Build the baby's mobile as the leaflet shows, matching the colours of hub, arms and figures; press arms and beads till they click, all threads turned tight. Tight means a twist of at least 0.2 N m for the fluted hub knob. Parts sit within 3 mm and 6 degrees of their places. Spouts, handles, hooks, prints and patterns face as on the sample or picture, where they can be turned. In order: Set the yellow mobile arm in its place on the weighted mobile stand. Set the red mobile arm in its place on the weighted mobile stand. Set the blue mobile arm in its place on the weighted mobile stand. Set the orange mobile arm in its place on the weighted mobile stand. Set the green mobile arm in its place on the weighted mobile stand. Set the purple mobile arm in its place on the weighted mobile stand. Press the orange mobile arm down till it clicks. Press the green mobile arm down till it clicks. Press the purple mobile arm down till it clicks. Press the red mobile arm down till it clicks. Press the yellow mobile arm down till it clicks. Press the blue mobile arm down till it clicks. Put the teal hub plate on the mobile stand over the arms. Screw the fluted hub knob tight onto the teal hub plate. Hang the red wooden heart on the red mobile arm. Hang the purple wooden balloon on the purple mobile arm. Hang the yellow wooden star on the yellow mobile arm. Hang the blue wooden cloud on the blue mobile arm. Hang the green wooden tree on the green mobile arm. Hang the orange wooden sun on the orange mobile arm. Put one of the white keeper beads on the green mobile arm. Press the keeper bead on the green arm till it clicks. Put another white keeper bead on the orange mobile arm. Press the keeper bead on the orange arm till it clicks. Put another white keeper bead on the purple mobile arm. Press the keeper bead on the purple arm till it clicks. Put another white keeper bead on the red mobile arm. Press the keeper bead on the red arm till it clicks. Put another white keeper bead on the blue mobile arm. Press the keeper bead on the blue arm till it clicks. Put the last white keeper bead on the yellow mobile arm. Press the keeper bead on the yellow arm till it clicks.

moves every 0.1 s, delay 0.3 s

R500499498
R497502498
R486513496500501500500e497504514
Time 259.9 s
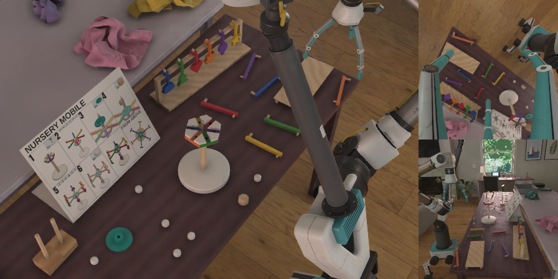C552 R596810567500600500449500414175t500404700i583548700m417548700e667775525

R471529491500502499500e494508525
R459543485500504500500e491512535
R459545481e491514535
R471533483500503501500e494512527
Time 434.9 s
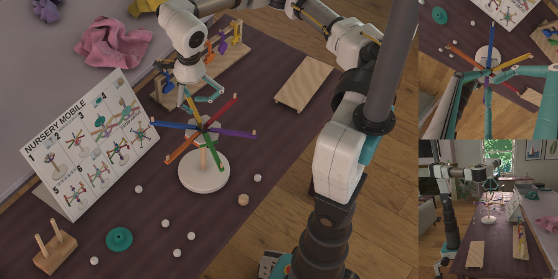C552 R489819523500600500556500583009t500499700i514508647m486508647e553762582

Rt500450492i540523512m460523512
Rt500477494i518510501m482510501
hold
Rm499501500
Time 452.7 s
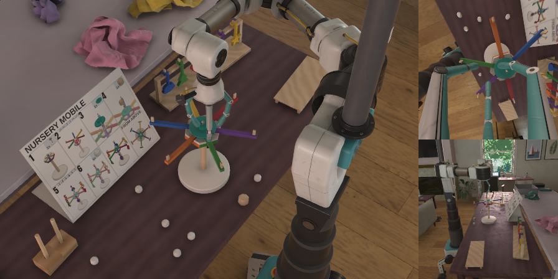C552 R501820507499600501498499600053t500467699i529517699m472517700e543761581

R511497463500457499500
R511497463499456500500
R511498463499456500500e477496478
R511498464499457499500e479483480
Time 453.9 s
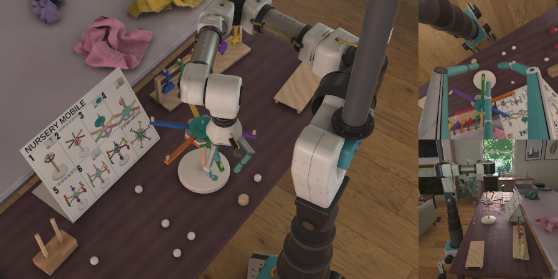C552 R511818473500600501400500510053t500467699i529517699m472517700e517755559

hold
R500499498500500500500 B495492500
B487479500
B480466500
B478461500
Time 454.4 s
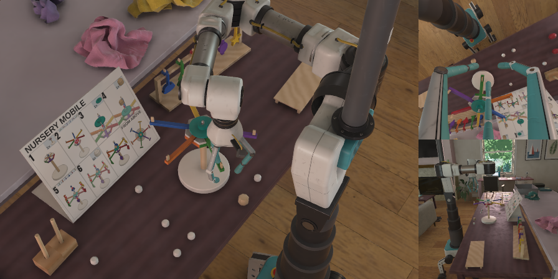C552 R511818472500600501400500506053t500467699i529517699m472517700e517756559

B480464500
B486476500
hold
hold
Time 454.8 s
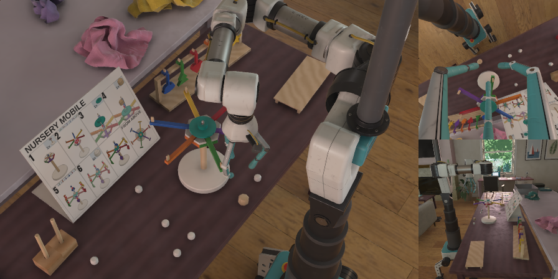C552 R523818477500600501400500506053t500467699i529517699m472517700e530756566

hold
hold
hold
hold
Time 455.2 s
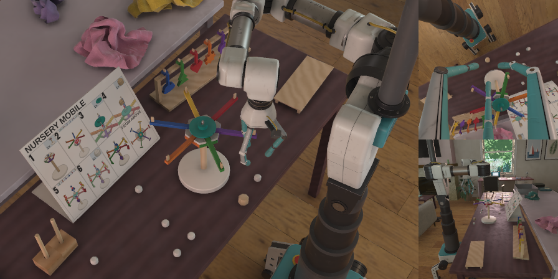C552 R530818484500600500400500506053t500467699i529517699m472517700e535756568

hold
hold
hold
hold
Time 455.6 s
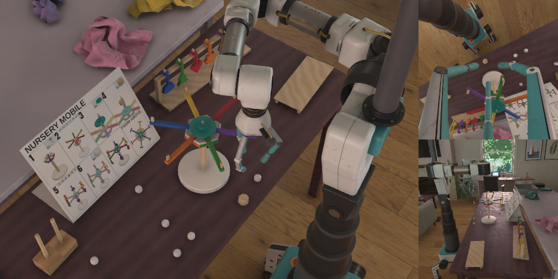C552 R528818481500600501400500506053t500467699i529517699m472517700e535756568

hold
hold
R500507500
R500516503
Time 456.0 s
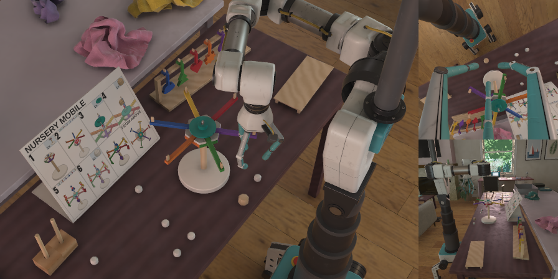C552 R529818482500600501400500506053t500467699i529517699m472517700e535756569

R499530507
R499542510
R498554512
R498562514
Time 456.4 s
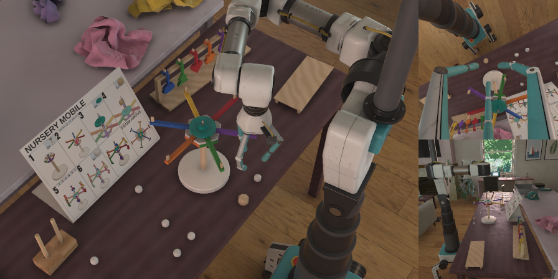C552 R529820482500600501400500506053t500467699i529517699m472517700e535757569

R498566515
R498567515
R497567515
R497566514
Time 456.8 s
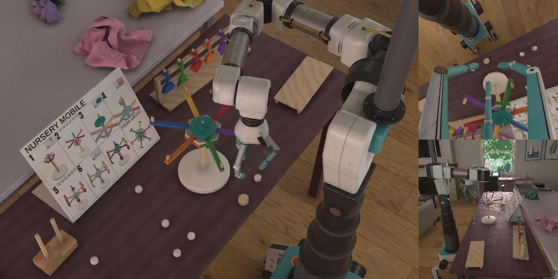C552 R528837486500600501400500506053t500467699i529517699m472517700e540767573

R498561510
R499553507
R500540503
R500528501
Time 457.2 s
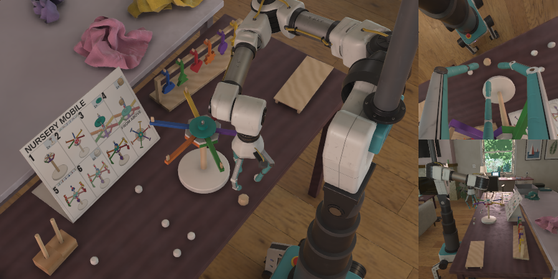C552 R527860492500600501400500506053t500467699i529517699m472517700e547779577

R500516499
hold
hold
hold
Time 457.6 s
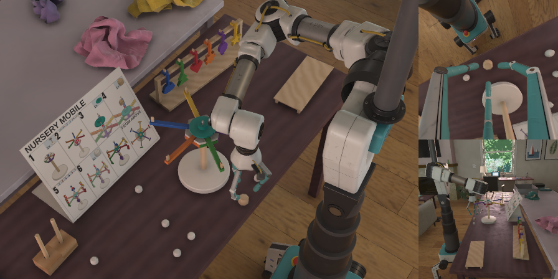C552 R527876494500600501400500506053t500467699i529517699m472517700e550787577

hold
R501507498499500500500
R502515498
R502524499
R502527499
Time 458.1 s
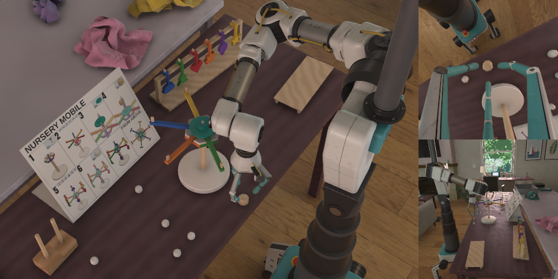C552 R527878494500600501400500506053t500467699i529517699m472517700e550788577

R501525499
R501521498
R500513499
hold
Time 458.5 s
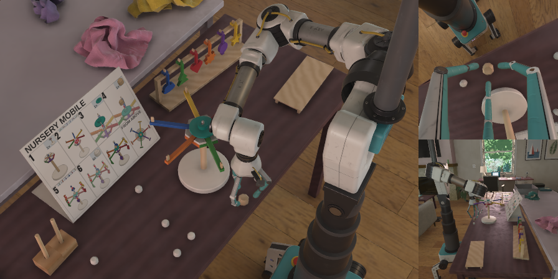C552 R527885494500600500400500506053t500467699i529517699m472517700e551791577

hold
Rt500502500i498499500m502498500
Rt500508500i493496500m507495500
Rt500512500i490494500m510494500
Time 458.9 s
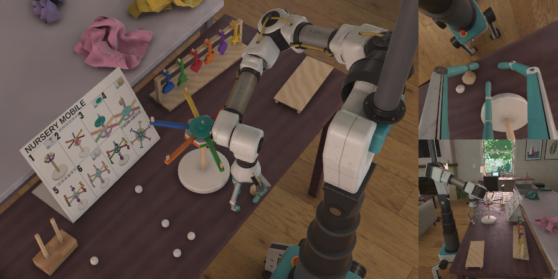C552 R527890494500600500400500506053t500467699i529517699m472517700e552794576

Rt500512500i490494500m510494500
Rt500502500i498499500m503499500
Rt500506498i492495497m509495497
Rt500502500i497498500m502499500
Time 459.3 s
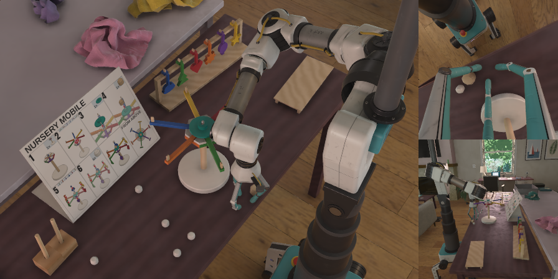C552 R527890494500600500400500506034t500477699i521512699m480512700e552794576

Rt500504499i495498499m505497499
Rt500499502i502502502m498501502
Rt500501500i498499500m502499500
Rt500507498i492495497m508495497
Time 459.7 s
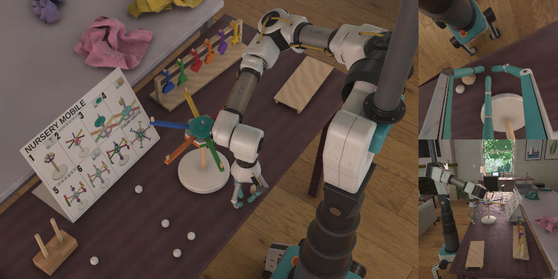C552 R527890494500600500400500506020t500483699i515508698m486508699e552794576

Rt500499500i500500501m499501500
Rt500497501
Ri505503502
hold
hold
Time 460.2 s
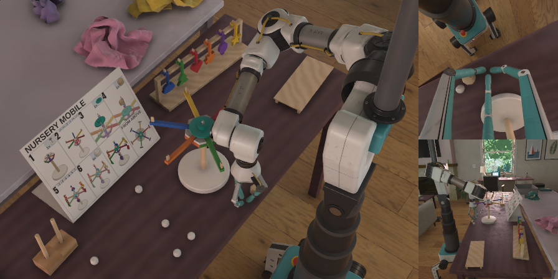C552 R527890494500600500400500506011t500487698i510506697m491505697e552794576

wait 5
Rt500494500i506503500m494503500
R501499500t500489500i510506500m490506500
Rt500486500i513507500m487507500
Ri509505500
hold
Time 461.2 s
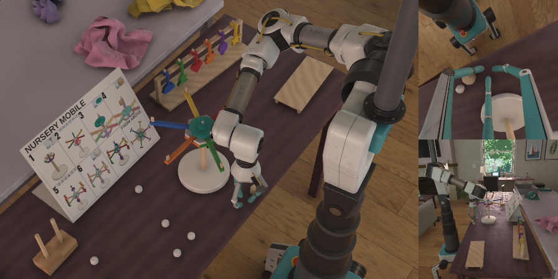C552 R527890494500600500400500506022t500482699i515509699m485509699e552794576

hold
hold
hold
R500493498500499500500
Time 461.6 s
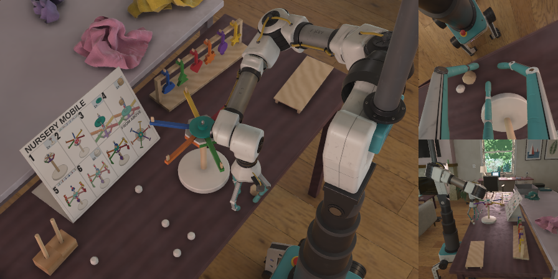C552 R527890494500600500400500506054t500467699i529517699m471517699e552794576

R501485499
R502473499500495500500
R504463500500491500500
R507457502500481500500
R510459504500473500500
R511476504500472500500
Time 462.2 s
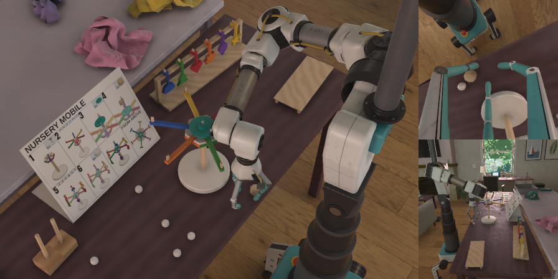C552 R528886494500600499400500504054t500467699i529517699m471517699e552792577

R509496503500477500500
R506511501501485500500
R503515500
R501511499
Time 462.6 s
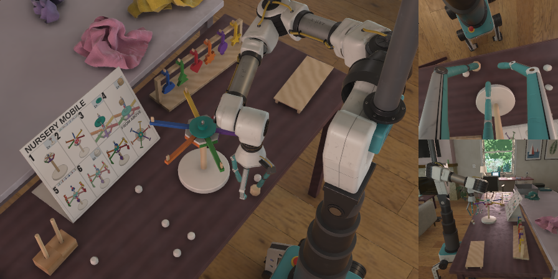C552 R530873495500600499402499478054t500467699i529517699m471517699e551782580

hold
hold
hold
hold
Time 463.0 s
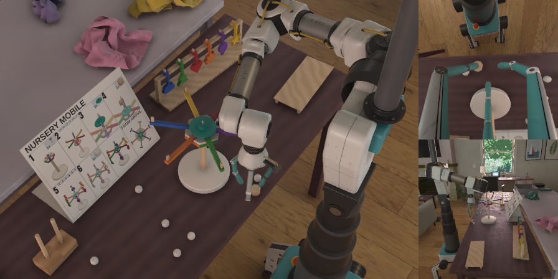C552 R532877496500600500406500466054t500467699i529517699m471517699e551783580

R502494501
R505490505
R511490512
R516495518500501499500
R515502517
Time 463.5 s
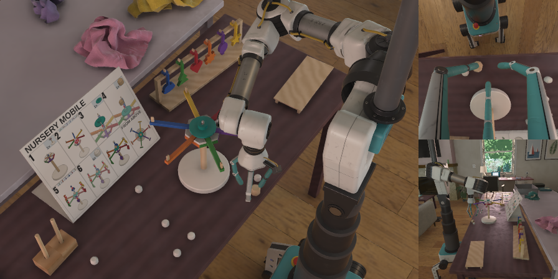C552 R532878496500600500406500466054t500467699i529517699m471517699e551783580

R510507511
R504507504
hold
R501501499
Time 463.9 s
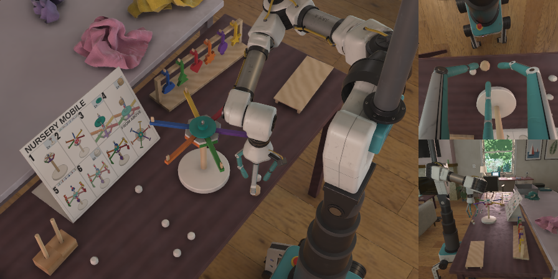C552 R536876501500600500406500466054t500467699i529517699m471517699e556781585

hold
hold
hold
R500507499
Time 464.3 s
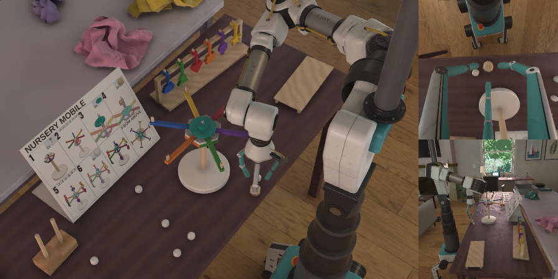C552 R537878503500600500406500466054t500467699i529517699m471517699e558782585

R500515499
R500524500501499501500
R500527500
R500525499
R500521499
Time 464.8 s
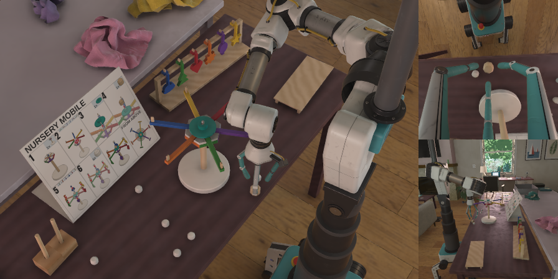C552 R537880503501600500406500466054t500467699i529517699m471517699e558783585

R501513499
R500506499
hold
Rt500503500i498499500m502499500
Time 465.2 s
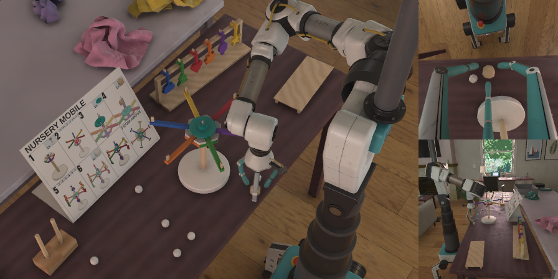C552 R537889503500600501406500466054t500467699i529517699m471517699e558788584

Rt500508500i493496500m507496500
Rt500512500i490494500m510494500
Rt500512500i490494500m510494500
Rt500503499i497498499m503498499
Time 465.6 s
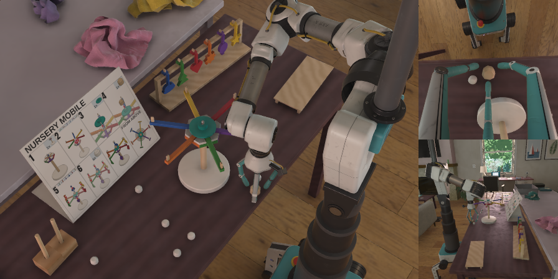C552 R537890503500600500406500466051t500468699i528516699m472516699e558788583

Rt500507498i491495497m509495497
Rt500511496i485492495m515492495
Rt500514496i483490494m517490494
Rm516491495
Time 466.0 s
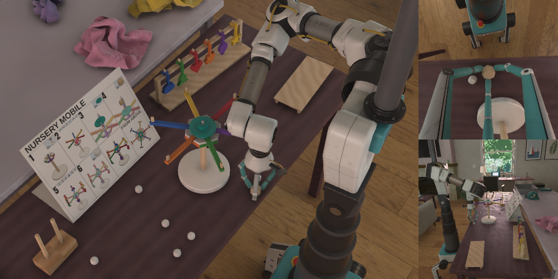C552 R537890503500600500406500466029t500479699i519511699m481511699e558788583

hold
hold
R500492499
R500483499
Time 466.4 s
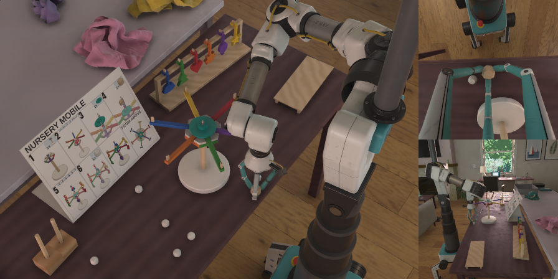C552 R537890503500600500406500466025t500482698i517510698m483510698e558788583

R500470497
R499460495
R496451489
R493445482
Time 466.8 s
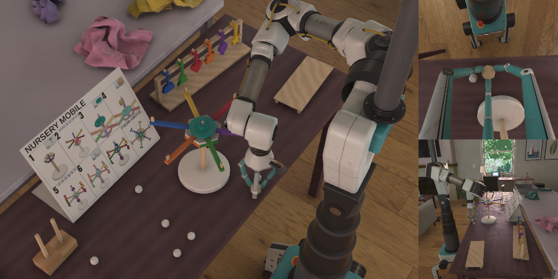C552 R537888503500600500406500466025t500482698i517510698m484510699e558787584

R490441477
R488439476
R484439481
R479439489
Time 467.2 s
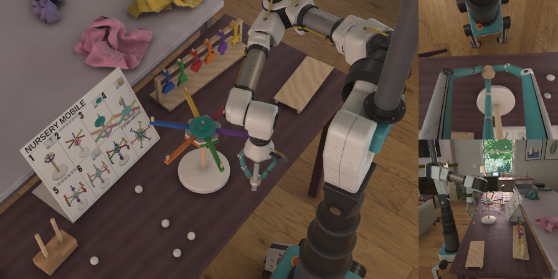C552 R535871499499600500406499466025t500482698i517510698m484510699e555780584

R473442501
R468446513
R464452524
R462457531
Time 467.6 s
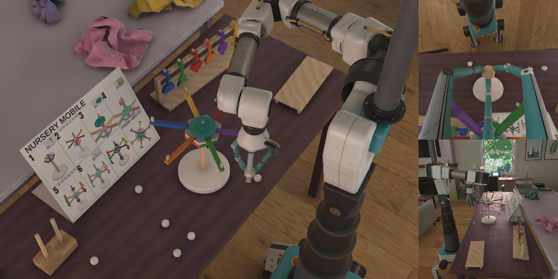C552 R530853494499600501406500466025t500482698i517510698m484510699e547770580

R460460534
R460461536
R460462536
R461464535
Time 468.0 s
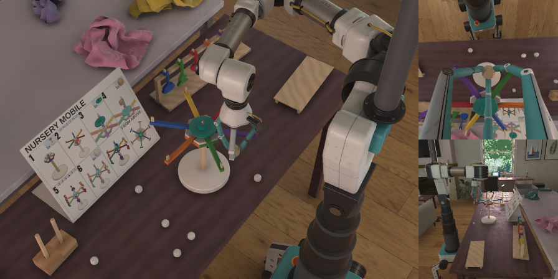C552 R519836501500600500406500466025t500482698i517510698m484510699e550759583

R465474532
R470487526
R481501517
R490508508
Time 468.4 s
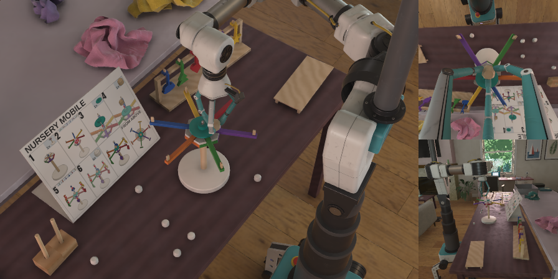C552 R503822515500600500406500466025t500482698i517510698m484510699e554753587

R497509502
Rt500511497m515490495
R500502498
hold
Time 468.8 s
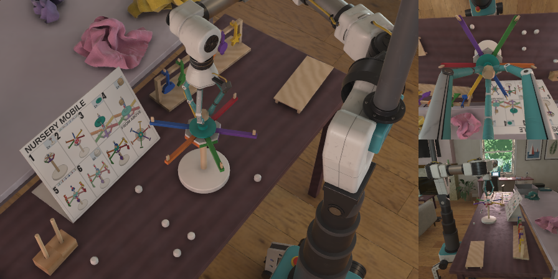C552 R497822521500600500406500466025t500482698i517510698m484510699e555752588

hold
hold
R500504500
R500509501500501500500
R500512501
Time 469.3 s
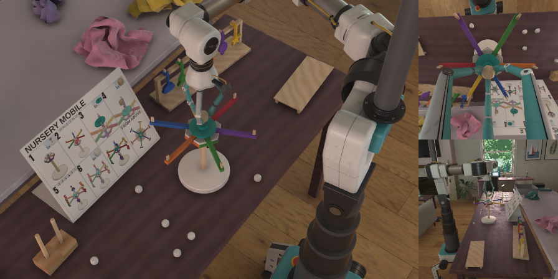C552 R497823521500600500406500466025t500481698i517510698m483509699e555753587

R500511500
R500509499
R501508499500500500500
R501506499
